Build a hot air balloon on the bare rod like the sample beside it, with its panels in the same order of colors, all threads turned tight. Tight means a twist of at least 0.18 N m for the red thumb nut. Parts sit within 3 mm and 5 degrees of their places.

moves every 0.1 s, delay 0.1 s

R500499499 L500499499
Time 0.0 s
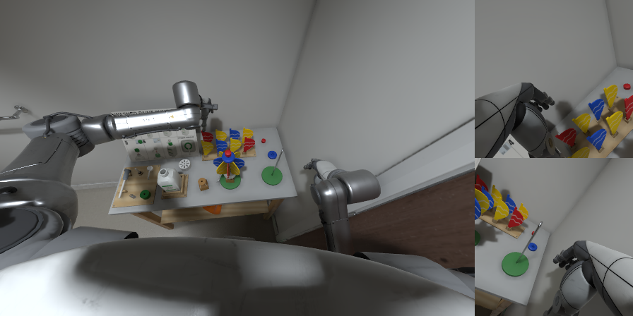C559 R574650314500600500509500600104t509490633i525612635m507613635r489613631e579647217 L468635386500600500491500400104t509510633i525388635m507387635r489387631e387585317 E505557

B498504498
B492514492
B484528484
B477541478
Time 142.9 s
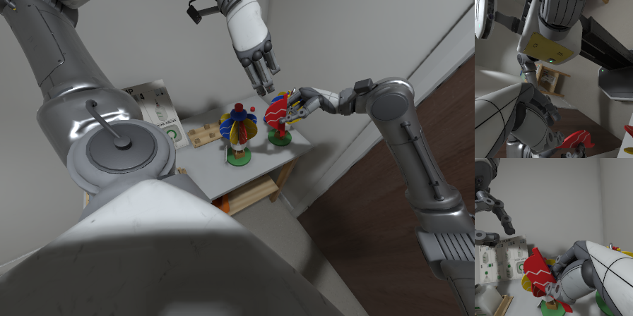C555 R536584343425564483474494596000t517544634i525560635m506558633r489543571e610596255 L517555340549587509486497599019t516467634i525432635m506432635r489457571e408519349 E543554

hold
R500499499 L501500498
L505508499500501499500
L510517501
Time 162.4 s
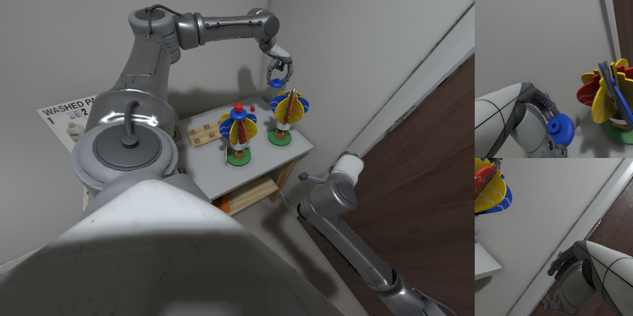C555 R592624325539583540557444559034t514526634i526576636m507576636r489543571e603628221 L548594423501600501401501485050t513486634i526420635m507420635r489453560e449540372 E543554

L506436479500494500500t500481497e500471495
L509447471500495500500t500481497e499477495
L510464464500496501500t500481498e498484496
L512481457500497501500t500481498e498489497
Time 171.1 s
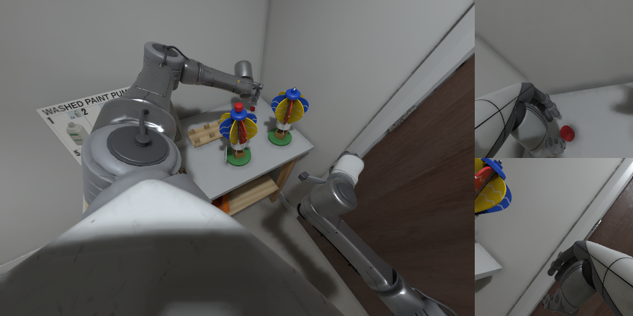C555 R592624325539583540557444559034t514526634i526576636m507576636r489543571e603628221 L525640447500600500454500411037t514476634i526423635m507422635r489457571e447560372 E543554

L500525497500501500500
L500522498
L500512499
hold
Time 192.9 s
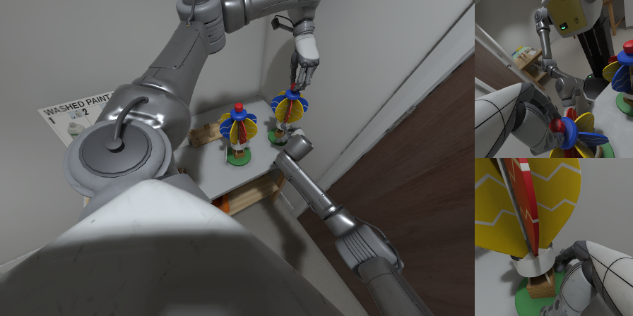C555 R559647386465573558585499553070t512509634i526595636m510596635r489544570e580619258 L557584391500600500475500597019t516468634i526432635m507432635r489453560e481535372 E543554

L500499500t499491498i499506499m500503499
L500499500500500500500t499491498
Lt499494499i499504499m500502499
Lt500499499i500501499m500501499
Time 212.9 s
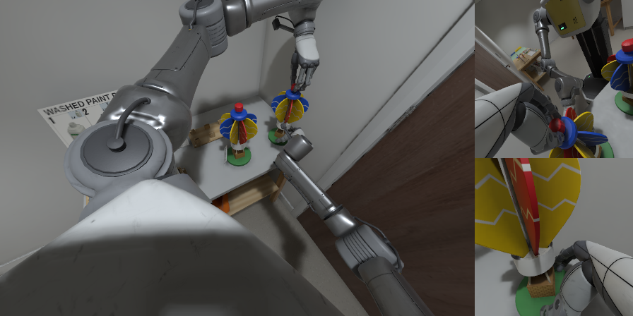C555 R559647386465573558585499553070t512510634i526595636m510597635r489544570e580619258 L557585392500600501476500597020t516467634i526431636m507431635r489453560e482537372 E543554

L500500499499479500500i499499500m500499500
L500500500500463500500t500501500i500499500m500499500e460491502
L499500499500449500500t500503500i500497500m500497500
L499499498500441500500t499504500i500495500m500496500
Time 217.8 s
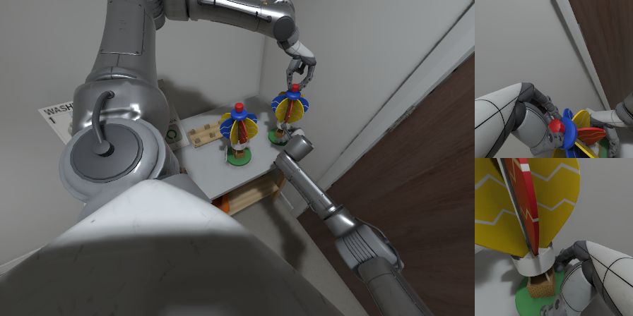C555 R559647386464573558585499553069t512510634i526595636m510597635r489544570e580619259 L557585391499600501400499499019t516468634i526433635m506431635r489454560e449522369 E543554

L501500502498553500500t500486496i498507498
L502499502499555500500t500486496
L502499502499555500500t500486496
L502500501499550501500t500486496e561512500
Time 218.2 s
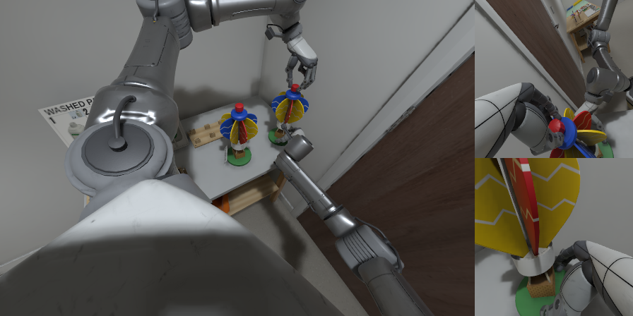C555 R559647386464573558585499553069t512510634i526595636m510597635r489544570e581619258 L557585392500600501418499558019t516467634i526433635m506431635r489454560e463534373 E543554

L502500501499544501500t499487496i499509497m500508497e557502495
L502499500500528501500t499487496
L502499500500512501500t499487496
Lt499487496
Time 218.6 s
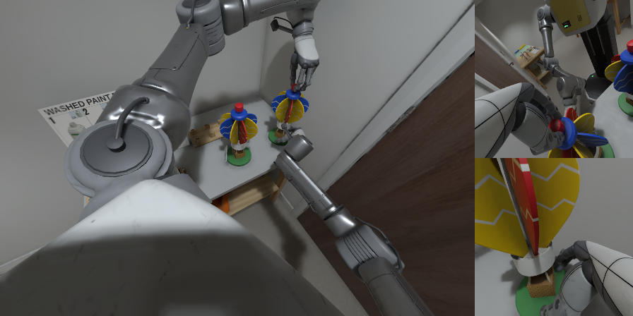C555 R559647386464573558585499553069t512510634i526595636m510597635r489544570e580619258 L557585392501600500474500596019t516467634i526433635m507431635r489454560e481536372 E543554

Lt499487496i498508498
L501500500500500500500t499487496
Lt499487496
Lt499487496
Lt499487496
Lt499488497i499508498m500507498
Lt499495499i499503499m500503499
L502500500500498501500t500501500i500499500m499500500
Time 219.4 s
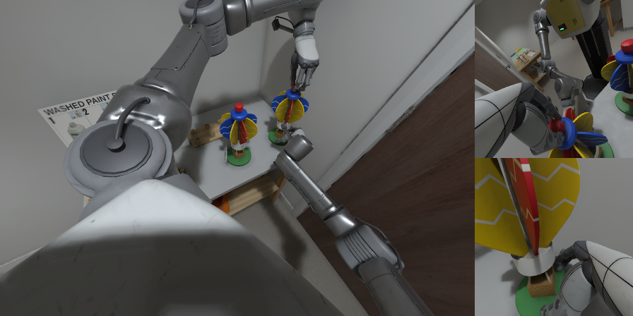C555 R559647386464573558585499553069t512511634i526595636m510597635r489544570e580619258 L557585392501600500476500597019t516467634i526433636m507431635r489454560e482536372 E543554

L502500500500492501500m500499500
L501500500500483501500t500501500i500499500
L500500500500469500500m500499500
L500500499501456500500t500502500i500499500m500499500e452491502
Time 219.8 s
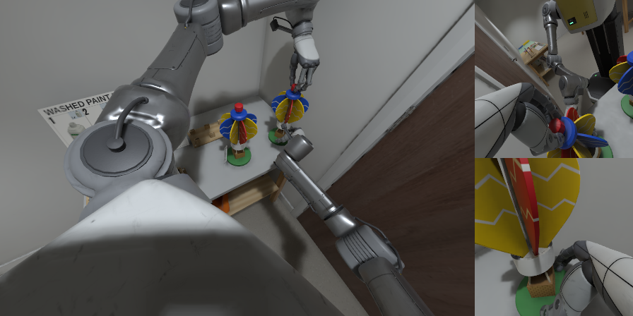C555 R559647386464573558585499553069t512510634i526595636m510597635r489544570e580619258 L557585392499600500461500592023t515469634i526430636m507429636r489454560e479536373 E543554

L500499499501448500500t499504500i499496500m500496500
L500499499500446499500i499496499m500496499e448481494
L500500499500447498500t500502500i499497499m500498500
L500500499500448499500i500498500r500501504
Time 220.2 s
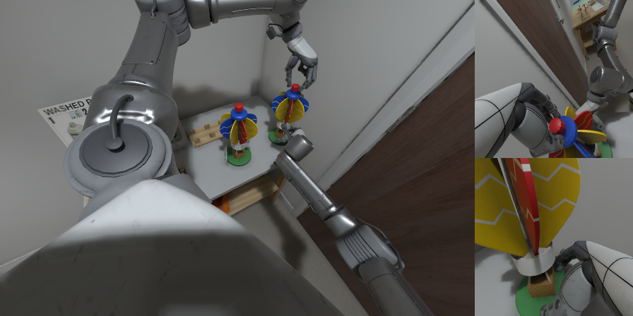C555 R559647385464573558585499553069t512511634i526595636m510597635r489544570e581619258 L557585392498600501410498544030t515472634i525427635m507425635r489454560e459530372 E543554

L500499498500450499500m500501500r500501506
L501499498500453498500r500501506
L502500497501454498500t500501500i500501500r500501506e492488495
L502500498501452499500r500501505
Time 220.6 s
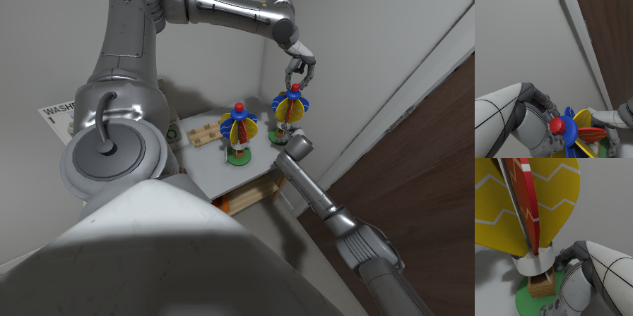C555 R559647386464573558585499553069t512510634i526595636m510597635r489544570e581619258 L557585392499600500403499477031t515472634i526425636m507426635r489455566e448523369 E543554

L502500498501449500500r500501504
L502500499501447500500
L502500500501446500500
L502500500501445500500e544495503
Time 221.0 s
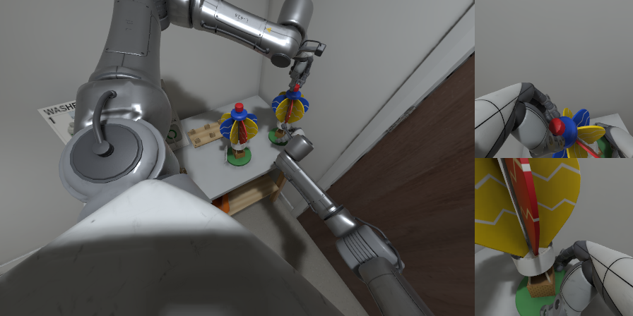C555 R560647386464573558585499553069t512510634i526595636m510597635r489544570e581619258 L557585391499600499441499419031t515473634i525426636m507426635r489456571e452521369 E543554

L501500500501446500500
L501499500501450501500
L501499500501458501500e544495497
L501500500501474501500
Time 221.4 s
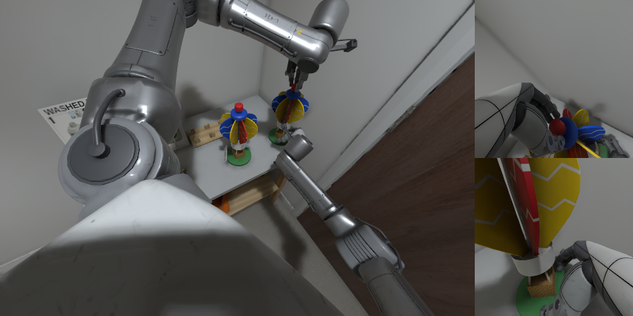C555 R559647386464573558585499553069t512510634i526595636m510597635r489544570e580619258 L557585391501600499509499400031t515473634i525426636m507426635r489456571e468519370 E543554

hold
hold
L500499500500499501500
hold
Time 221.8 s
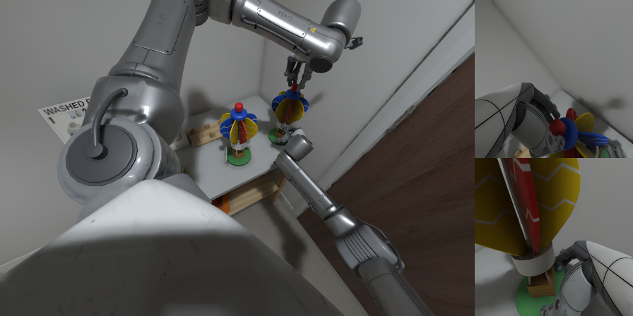C555 R559647386464573558585499553069t512510634i526595636m510597635r489544570e580619258 L557585391500600500524500403031t515473634i525426636m507426635r489456571e475518369 E543554

hold
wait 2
L499500500
hold
hold
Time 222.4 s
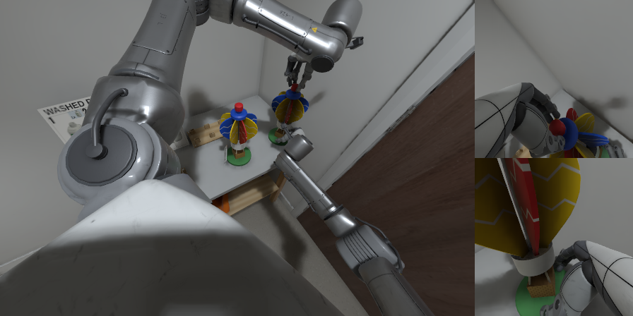C555 R559647386464573558585499553069t512510634i526595636m510597635r489544570e580619258 L557584391500600500525500403031t515473634i525426636m507426635r489456571e475518369 E543554

hold
Lt500497500i500505500m500504500
Lt501495500i500506500m500505500
Li500506500m500505500
Lt500501500i500506500m500505500
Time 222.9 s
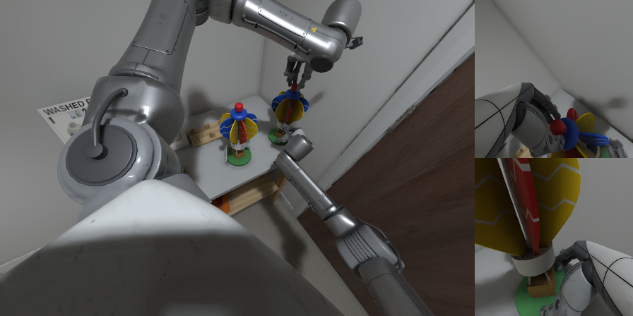C555 R559647386464573558585499553069t512510634i526595636m510597635r489544570e580619258 L557584391500600500525500403026t515471634i526430636m507429635r489456571e475518369 E543554

Lt500501500i500506500m500505500
Li500501499m500505500
Lm500503500
Lt501485496i498510497m500506497r500500499
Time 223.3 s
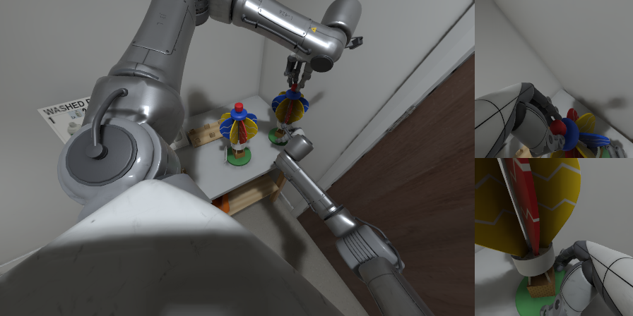C555 R559647385464573558585499553070t512510634i526595636m510597635r489544570e580619258 L557584391500600500525500403022t515472634i526433636m507434636r489456571e475518369 E543554

Lt503473491i498516495m499511494r500500497
Lt502475492
Lt502473491i497516495m499512494r500500497
L501500500500501500500t502473491r500500497
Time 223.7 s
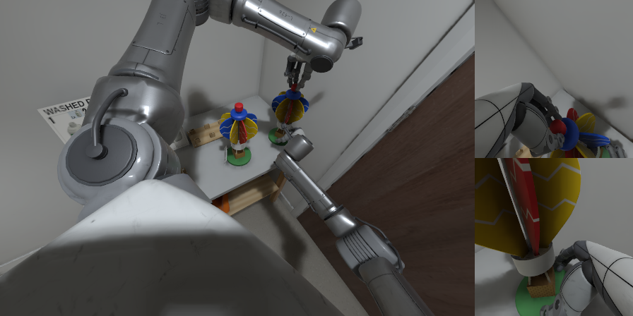C555 R559647385464573558585499553070t512510634i526595636m510597635r489544570e580619258 L557585391500600500525500403018t515469634i527434636m506435635r489456568e475518369 E543554

L501500500500503500500t502473491r500500497
L501500499500506500500t502473491i497516494r500500497
L501500499500513500500t502473491r500499497
L501500500499522500500t502474491r500499497
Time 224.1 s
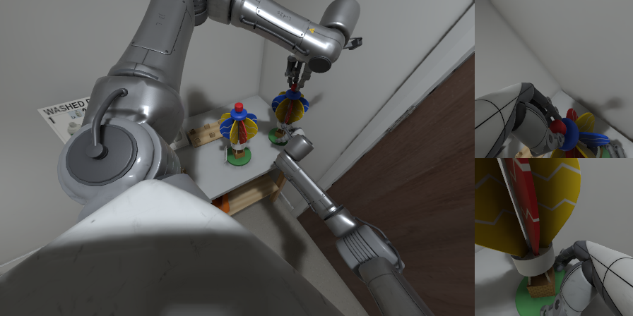C555 R559647386464573558585499553070t512510634i526595636m510597635r489544570e580619258 L557585391500600501521501402018t515469634i525434636m506436635r489456565e474518369 E543554

L500500500499529500500t502472489i498517493m500512494r500499497
L500500499500531500500t502473490i498516494m500511495
L500500499500531500500t502472490i498517494r500499498e472502500
L500500500500531500500t502469488i496519493m500514494
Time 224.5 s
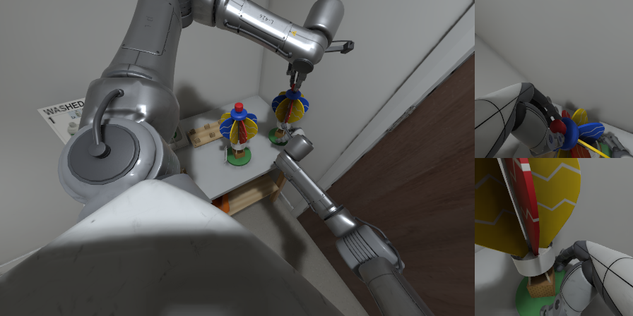C555 R559647385465573558585499553070t512510634i526595636m510597635r489544570e580619258 L557585391500600500490500401017t515469634i526434636m506436635r489455562e464520370 E543554

L500500499499532500500t503465485i496521491m500515492r500499499
L500500500499532500500t503464484i496522491m500516491
L499500500499532500500t503464484
L499500500499532499500t503464484e481500497
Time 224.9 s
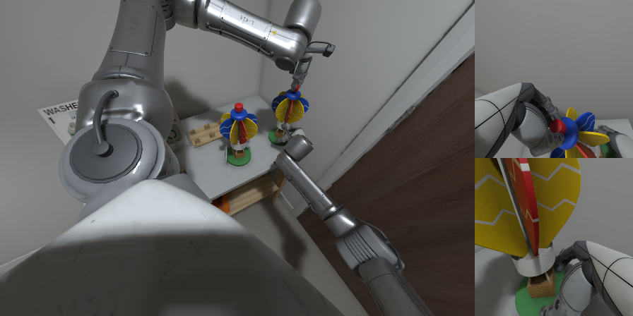C555 R559647385464573558585499553070t512510634i526595636m510596635r489544570e580619258 L557585391499600500443500418017t515468634i526434636m507436635r489454560e454521369 E543554

L500500499499531499500t503464484
L500499499499531500500t503464484
L499500500499531500500t503464484
L500500500500532500500t503464484
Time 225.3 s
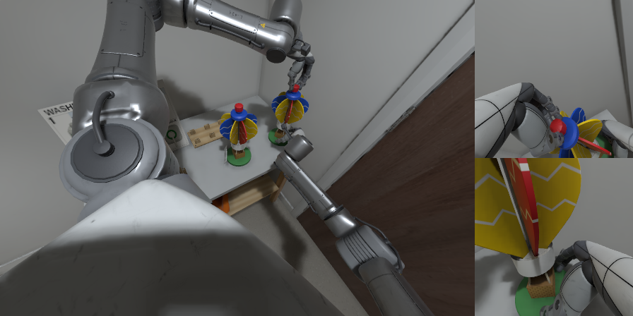C555 R559647385465574558585499553070t512509634i526595636m510596635r489544570e581619258 L557585391500600500413500450017t516468634i528434636m508435635r489454560e447521368 E543554

L499499500500532500500t503464484
L499499500499532501500t503465485
L500499500499531501500t503465485
L500500500499532501500t503465485
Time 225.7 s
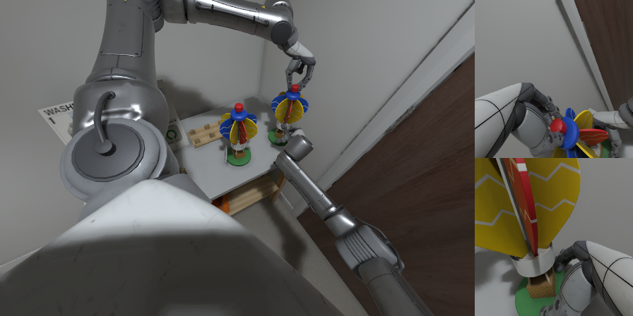C555 R559647385464573558585499553070t512509634i526595636m510596635r489544570e580619258 L557585392500600501400500493017t516468634i528434636m508435635r489454560e448522369 E543554

L499499500499532501500t503464485m498517492
L499499500499532501500t503465485
L499499501500532501500t503465485e527512506
L499499501500532501500t503465485i494523491
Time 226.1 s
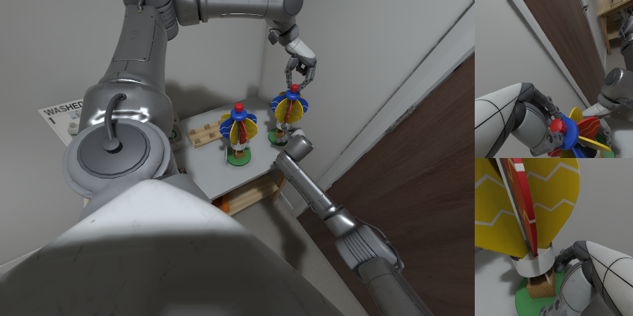C555 R559647386464573558585499553070t512509634i526595636m510596635r489544570e580619258 L557585392500600500407500536017t516468634i528434636m506435635r489454560e454528371 E543554

L499499501500532501500t503465484i494523490
L499499501499532501500t503465484
L500499501499528501500t503465485
L500499501500520501500t503465485e527502500
